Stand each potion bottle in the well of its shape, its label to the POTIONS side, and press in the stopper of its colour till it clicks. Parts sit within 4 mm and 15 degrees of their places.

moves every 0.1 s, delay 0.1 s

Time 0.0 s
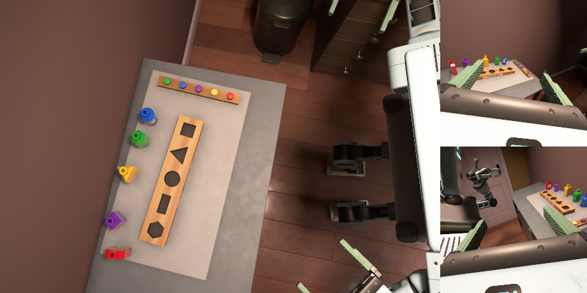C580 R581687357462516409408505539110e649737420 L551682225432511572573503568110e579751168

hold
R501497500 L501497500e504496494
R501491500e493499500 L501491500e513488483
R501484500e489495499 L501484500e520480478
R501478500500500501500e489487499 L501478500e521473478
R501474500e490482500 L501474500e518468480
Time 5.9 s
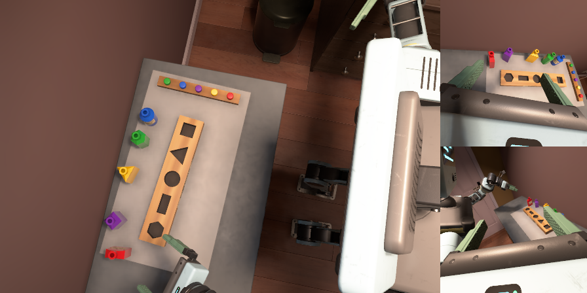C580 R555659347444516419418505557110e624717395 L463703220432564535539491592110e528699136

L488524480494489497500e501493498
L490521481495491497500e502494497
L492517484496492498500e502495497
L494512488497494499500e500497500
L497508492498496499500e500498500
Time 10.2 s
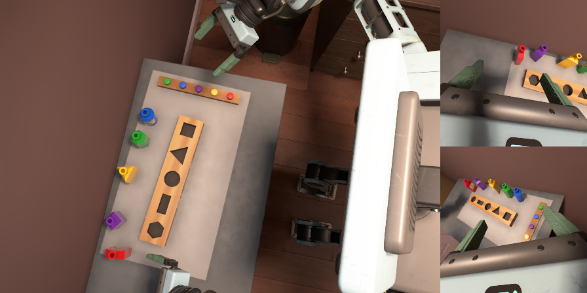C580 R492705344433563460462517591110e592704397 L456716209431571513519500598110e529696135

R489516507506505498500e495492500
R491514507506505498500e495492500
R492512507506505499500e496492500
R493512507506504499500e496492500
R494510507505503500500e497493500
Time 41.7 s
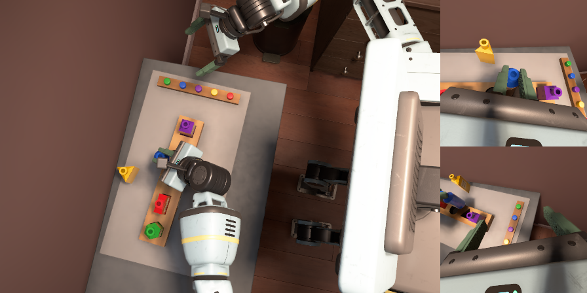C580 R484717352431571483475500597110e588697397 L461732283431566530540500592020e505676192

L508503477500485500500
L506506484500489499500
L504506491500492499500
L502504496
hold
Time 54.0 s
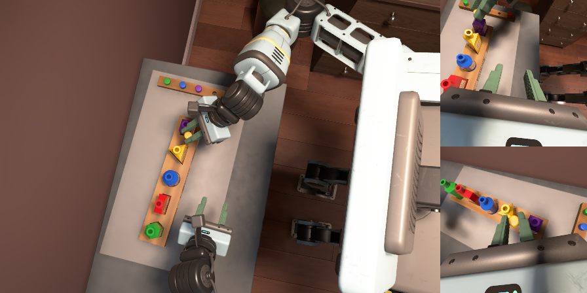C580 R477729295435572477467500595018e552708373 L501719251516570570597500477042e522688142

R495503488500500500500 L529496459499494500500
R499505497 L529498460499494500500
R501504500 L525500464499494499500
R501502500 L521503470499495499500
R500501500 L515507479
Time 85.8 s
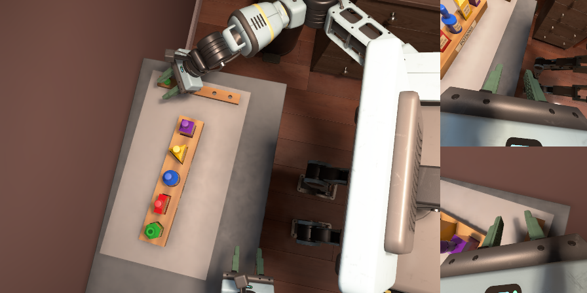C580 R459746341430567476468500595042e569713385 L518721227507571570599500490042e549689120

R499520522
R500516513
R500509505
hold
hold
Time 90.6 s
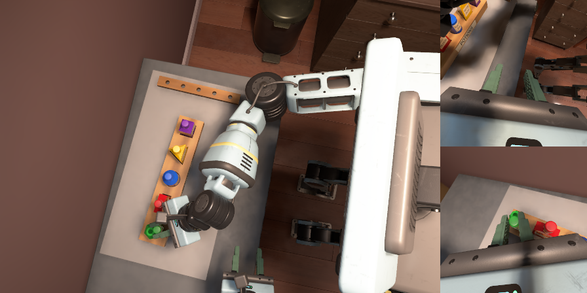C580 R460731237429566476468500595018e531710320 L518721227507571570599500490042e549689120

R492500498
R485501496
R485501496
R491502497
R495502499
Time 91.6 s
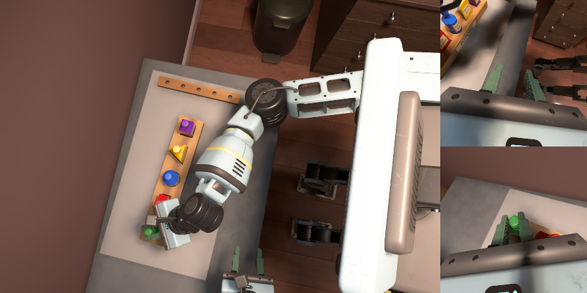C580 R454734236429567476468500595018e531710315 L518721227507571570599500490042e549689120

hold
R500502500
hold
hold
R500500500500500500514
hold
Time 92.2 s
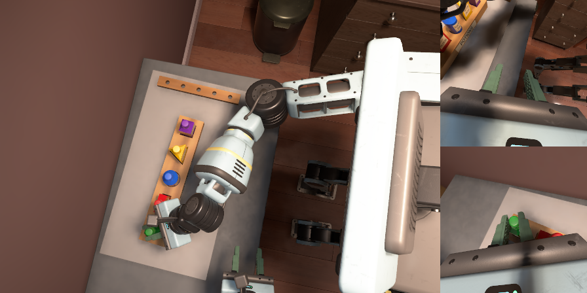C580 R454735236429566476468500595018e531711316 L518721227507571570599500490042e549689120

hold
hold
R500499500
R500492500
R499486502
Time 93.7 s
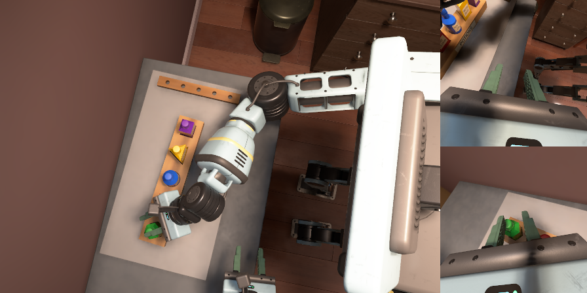C580 R453732240426562473467503595032e532713321 L519721227507571570599501490042e549689120

R498513504
R498498504506501494510
R502488504505501496500
R512479504
R525474507
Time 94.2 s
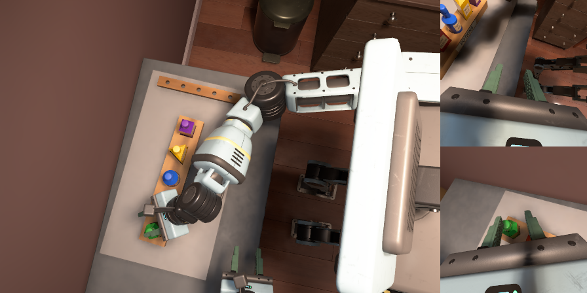C580 R455728241429566476469500595042e531709321 L518721227507571570599500490042e549689120

R532474510e499489520
R533477511500500500500
R531482511
R526487509
R518492506
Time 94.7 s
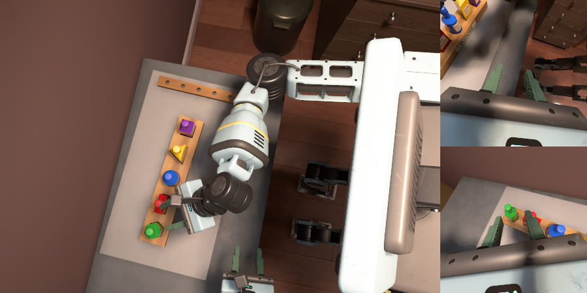C580 R471717247429566477469500595042e531705331 L518721227507571570599500490042e549689120

R509497502
hold
hold
hold
hold
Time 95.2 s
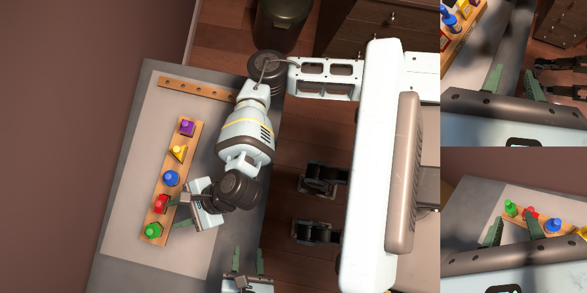C580 R474716248429566477469500595042e531705332 L518721227507571570599500490042e549689120

hold
hold
hold
hold
hold
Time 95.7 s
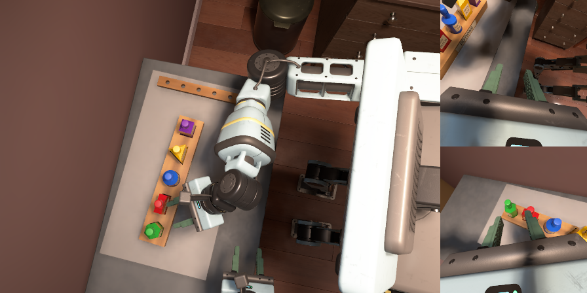C580 R474716248429566477469500595042e531705332 L518721227507571570599500490042e549689120

done
